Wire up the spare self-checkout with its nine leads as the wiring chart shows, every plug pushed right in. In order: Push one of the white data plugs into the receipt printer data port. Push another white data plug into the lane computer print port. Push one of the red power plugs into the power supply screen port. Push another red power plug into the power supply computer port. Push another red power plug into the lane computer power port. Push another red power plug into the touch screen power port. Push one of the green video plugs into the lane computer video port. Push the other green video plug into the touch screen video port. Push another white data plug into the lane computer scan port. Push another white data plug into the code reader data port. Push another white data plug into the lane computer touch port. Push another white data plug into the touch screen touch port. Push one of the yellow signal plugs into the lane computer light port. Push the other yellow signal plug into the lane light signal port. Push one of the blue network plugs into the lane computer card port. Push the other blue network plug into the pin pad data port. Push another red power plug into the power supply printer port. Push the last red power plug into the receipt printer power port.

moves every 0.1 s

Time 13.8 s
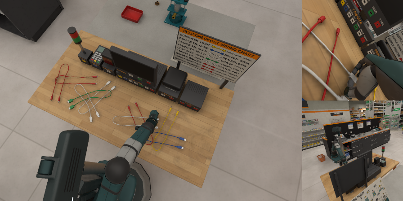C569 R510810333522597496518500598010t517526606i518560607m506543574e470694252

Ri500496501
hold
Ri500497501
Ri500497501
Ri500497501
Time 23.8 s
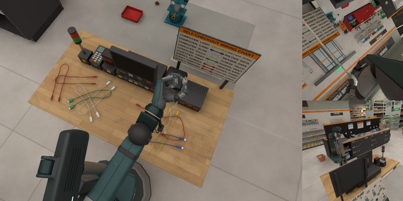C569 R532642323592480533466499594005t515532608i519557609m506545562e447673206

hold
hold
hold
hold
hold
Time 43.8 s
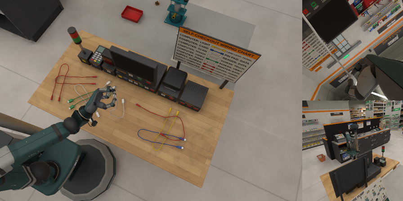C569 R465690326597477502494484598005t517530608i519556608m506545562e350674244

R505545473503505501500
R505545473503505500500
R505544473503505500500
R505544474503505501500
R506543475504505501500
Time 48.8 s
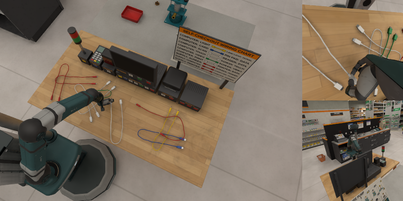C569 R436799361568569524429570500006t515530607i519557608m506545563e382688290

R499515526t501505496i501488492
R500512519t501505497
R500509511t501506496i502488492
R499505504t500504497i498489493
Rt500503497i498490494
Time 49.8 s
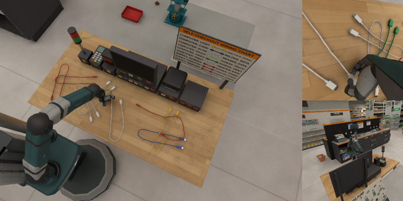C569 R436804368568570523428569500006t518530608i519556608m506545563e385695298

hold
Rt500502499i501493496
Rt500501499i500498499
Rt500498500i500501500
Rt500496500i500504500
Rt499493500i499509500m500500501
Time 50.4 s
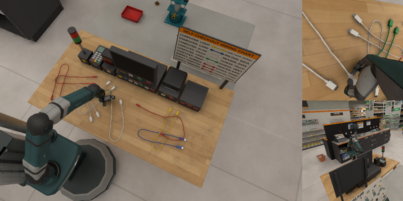C569 R436804368568570523428569500008t518528608i519558609m506545563e385695298

Rt498489499i498516499m500499505
Rt499495498i498511499m500498507
Rt500500498i498508499m500498508
Ri498506500m500500506
Rm500500504
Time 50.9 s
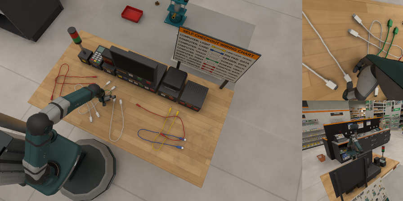C569 R435803368568570523428569500019t517522606i517569606m506543571e384695298

Ri499505501m500500503
Ri499505502
Ri499505502m500500501
Ri499506502
R501499499
R501491499
R501480499
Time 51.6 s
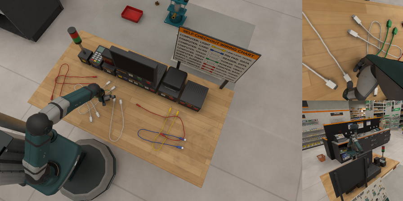C569 R435802368567570523428569500021t517523606i516574608m506543574e384694297

R501466500i500499500
R501460500i501496499
R501466500
R501477499
R500489499i500499500
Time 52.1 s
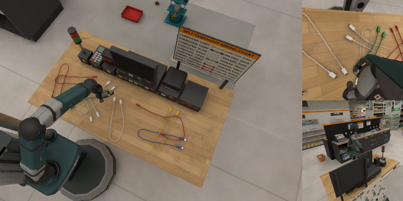C569 R436786368568570523428569500020t517523606i517571607m506543574e381689291

R500496500
hold
hold
Rt500500501i500500501
Rt501497506i499505508
Rt502486515i498517516
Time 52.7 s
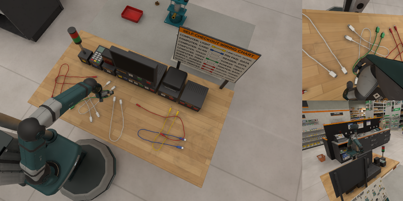C569 R436785368568570523428569500020t517522608i517572610m506543574e381689291

Rt500474517i498528515
Rt500470511i500527507
Rt499478503
Rt498490499i501507499
Rt498496499
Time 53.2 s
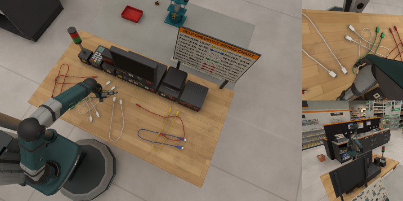C569 R436785368568570523428569500069t517490624i515605624m506543574e381689291

hold
hold
hold
R500500500501503500500t499508501i499493502
R499500500502506500500t499512502i499488502
R497499500504511501500t500513501i500487501
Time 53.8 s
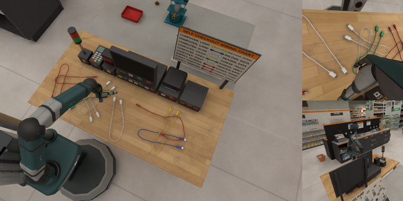C569 R436785368568570521428569504063t515493624i515600625m506543574e381688291

R497499500505515501500t500510500i500488500
R497499500507517501500t500506500i500490500
R496499501507517502500i500488500
R496499501507517502500t500502498i500488500
R497499501507518503500t500508499i500489500
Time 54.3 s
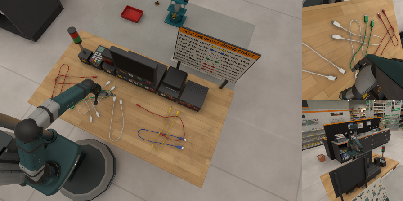C569 R434785368571570509431565532043t515504625i515580626m506543574e379687289

R497499500508518503500t500510500
R496499500508518503500t500511500i500495500
R496498500508517503500t500511500i500496500
R497499500508517503500t500510500
R498498501508517504500t500501499i500494499
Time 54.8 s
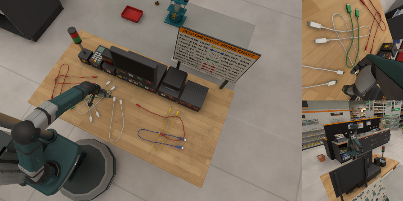C569 R432784368567574497443555561023t515519625i515572626m506543574e378685287

R498499500508517504500t500502500i500499500
R497499500508517504500t500502499i500496499
R497499500509517504500t501509499i501493499m500500497
R498498500509517505500t500501500i500499500m500501500
R498498499509516505500t500500501i500503501m500500501
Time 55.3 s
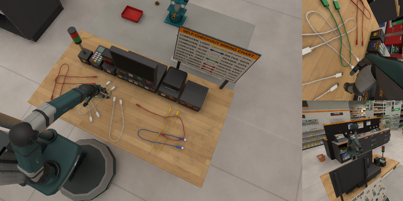C569 R431784367559580489461540583014t516525624i516565625m506543573e377684285

R498498499509516505500
R498499499509516506500
R498498500509516506500
R498498500509516506500
R498498499510516506500
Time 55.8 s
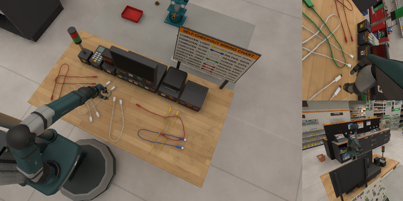C569 R430784367546588487485522596019t515523625i515570626m506543575e376682282

R498499498510516506500
R499499498510515506500
R499499498510515507500
R499499498510515507500
R498499498510515507500
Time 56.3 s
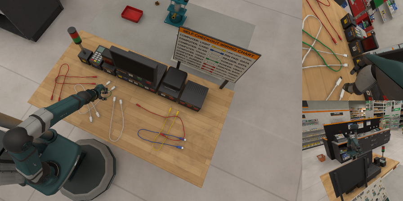C569 R429783367533594492511504599019t515523625i515570626m506543575e375681279

R498498498510514507500
R498498498510514508500
R499499498511514508500
R499500497511514508500
R499499497511514508500
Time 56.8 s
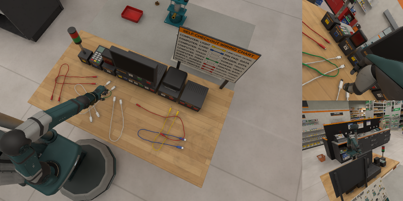C569 R427783366519598504536489593019t515523625i515570626m506543575e373680277

R499499497511514508500
R499499497511513508500
R498500497511513508500
R498500497512513509500
R499499497512513509500
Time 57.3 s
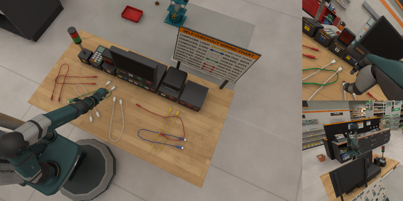C569 R426783365506598521560479578019t515523625i515570626m506543575e373679274

R499499497512512509500
R498500497512512509500
R498500497512512509500
R498501496512511509500
R498501496512511510500
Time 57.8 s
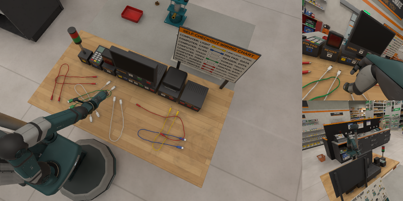C569 R425782365497591541578476558019t515523625i515570626m506543575e372678273

R498501497513511510500
R498501497513511510500
R498501497513510510500
R497501497513509510500
R497501497511508509500
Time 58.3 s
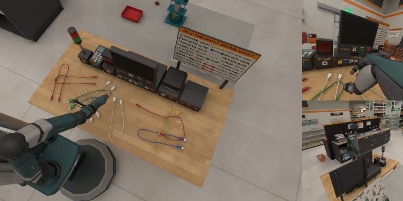C569 R423782364492578562591481537019t515523625i515570626m506543575e373679274

R499500498507505506500
R500500499
hold
hold
R500500499502501501500
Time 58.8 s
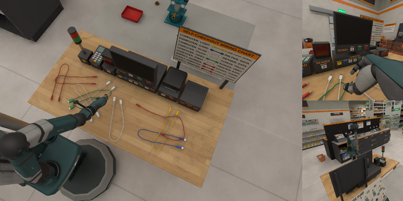C569 R423782364491574567594483531019t515523625i515570626m506543575e373679274

R499500499504502503500
R499500499503502502500
R500500500
hold
hold
B501500500
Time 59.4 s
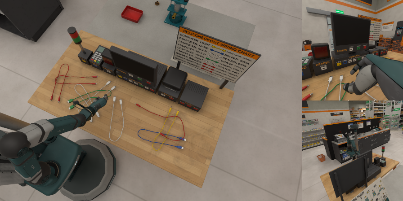C569 R423782363490571570595485529019t515523625i515570626m506543575e374679275

B509500501
B523500501
B539500501
B551500501
B556500502
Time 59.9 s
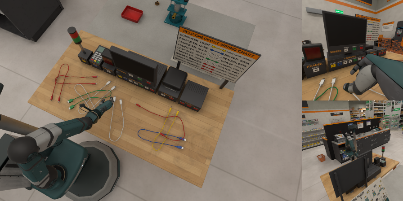C569 R434782358490571570594484529019t515523625i515570626m506543575e386679269

B554500502
R499500500 B545500502
B532500502
B516500501
hold
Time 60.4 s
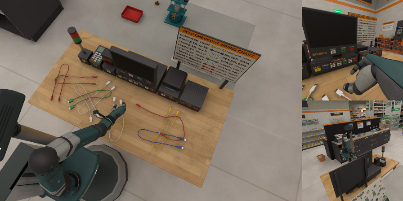C569 R452782350489571570594485530019t515523625i515570626m506543575e404679260

hold
hold
hold
hold
hold
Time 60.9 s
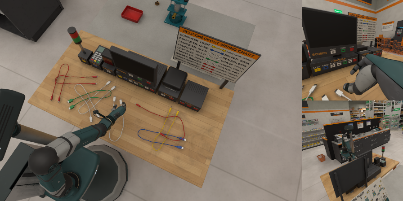C569 R452782350489571570594485530019t515523625i515570626m506543575e404679260

R500504499502502502500 B500500500
R499510498505503504500
R499518497508505507500
R499523496511507509500
R499526495512508510500
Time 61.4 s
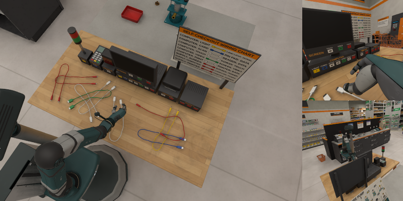C569 R451788349489562577597490522019t515523625i515570626m506543575e408682267

R499525495512507510500
R499520496510506508500
R499513497507504505500
R499506499504502503500
hold
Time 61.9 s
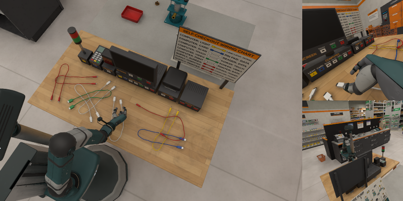C569 R451796348489549587599500513019t515523625i515570626m506543575e414689276

R500500500500500500500
hold
hold
R499503509500499500500
R498506518500498500500
R497510526500496500500
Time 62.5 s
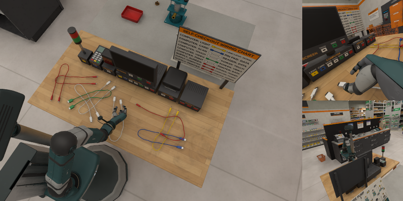C569 R451798351487548587599500514019t515523625i515570626m506543575e415691278

R496511527500496500500
R497512520
R499513511
R500514504500499500500
R500513501
